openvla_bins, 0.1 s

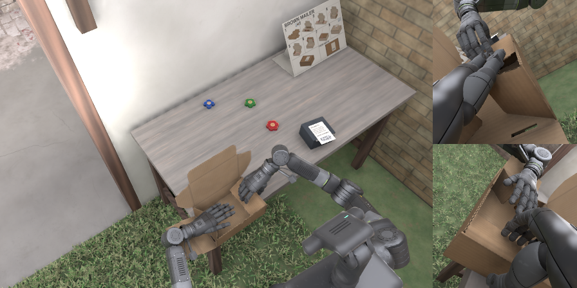R 152 220 1452, -12 66 75, -81 37 -46, 61, tips 15 9 125, 21 84 125, 3 86 126, -13 84 122, -27 86 109. L 10 348 1432, 50 33 80, -67 74 11, 29, tips 55 -104 74, 27 -144 96, 4 -153 102, -18 -145 97, -39 -123 85. Base. Camera 2153, -3 -58 -81

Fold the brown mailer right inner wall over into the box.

128 129 130 131 132 125 134 128 128 128 128 128 128 128 128 128 128 128 128 128 128 128 128 128 128 128 128 128 82 128 128 128 128 128 128 128 128 128 128 128 128 128 128 128 128 128 128
